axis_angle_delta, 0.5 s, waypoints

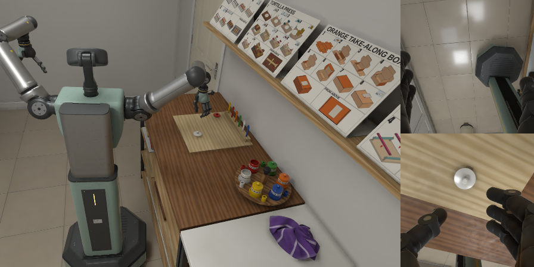R 263 -599 185, -3 -2 -100, -81 -58 3, 48, tips 0 -34 145, 23 31 147, 0 31 147, -23 31 147. L 490 414 319, 0 0 -100, 0 -100 0, 126, tips 0 76 145, 23 -74 147, 0 -74 147, -23 -74 147. Base. Camera -1219 -258 1104, 79 -19 -58, -15 -98 12

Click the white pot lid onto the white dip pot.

right position: 0.0 -0.1 -9.9; rotation: -0.40 0.91 -0.04 1.7; gripper: 2.9; thumb: 0.0 1.1 0.0; index: 0.0 -1.0 0.0; middle: 0.0 -1.0 0.0; ring: 0.0 -0.9 0.0
left position: 0.0 -0.1 0.0; rotation: 0.85 -0.52 0.11 0.1
base: 0.0 0.0 0.0
